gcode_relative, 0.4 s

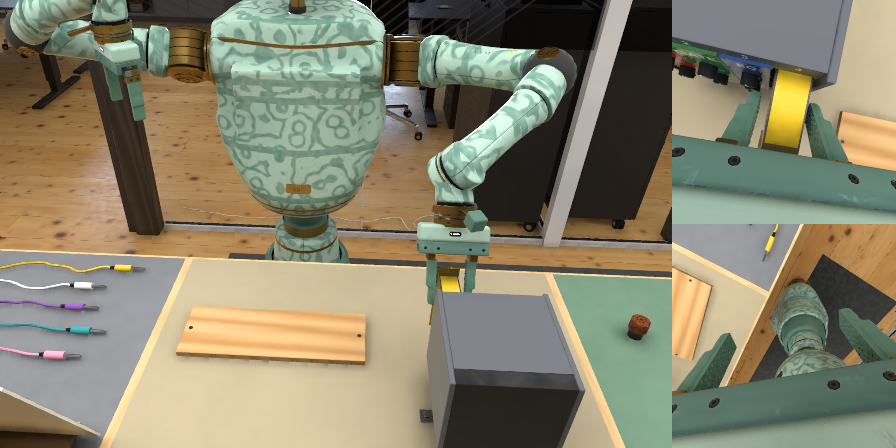R 298 -306 354, 0 -1 -100, -76 -64 0, 110. L 585 292 150, 50 -1 -86, -1 -100 0, 48. Base. Camera 1268 129 757, -82 -3 -56, -4 100 1

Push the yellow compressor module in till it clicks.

T2 G91 G1 X-51.9 Y2.0 Z21.0 A-0.1 B0.0 C-0.5 S47.9
